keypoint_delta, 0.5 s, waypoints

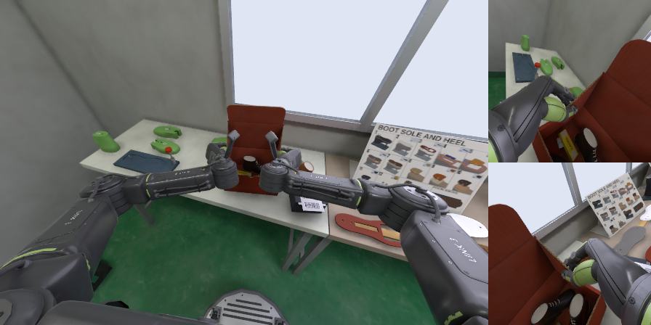R 140 408 468, -17 52 84, 97 -5 23, 0, tips 17 36 125, 25 52 126, 6 49 123, -10 43 56, -22 42 51. L -67 410 493, 37 51 77, 89 6 -46, 0, tips 18 -39 125, 26 -57 127, 6 -52 125, -10 -43 56, -22 -42 51. Base. Camera 608, 0 70 71, 100 0 0

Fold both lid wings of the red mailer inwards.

R499543482497486508497484509t499519493i496488496m499499500r500499501l500500500 L497543484500485510508485506t499483494i495515494m499505497r500500500l501501501 B500500500
